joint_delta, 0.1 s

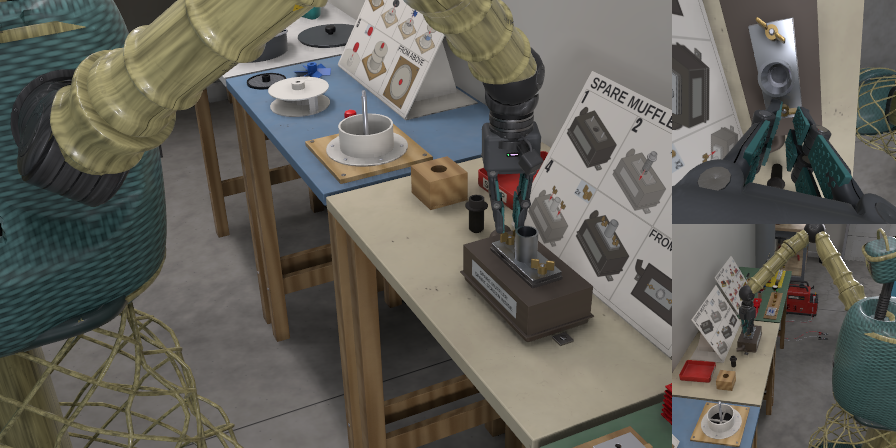R joints 142 39 19 114 -60 -51 -26, 670 -325 132, 0 0 -100, -91 42 0, 17. Torso joints 661. Base. Camera 44 -1318 812, 28 82 -50, 93 -37 -7

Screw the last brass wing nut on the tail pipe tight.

R481536540499463464246500 B500500500
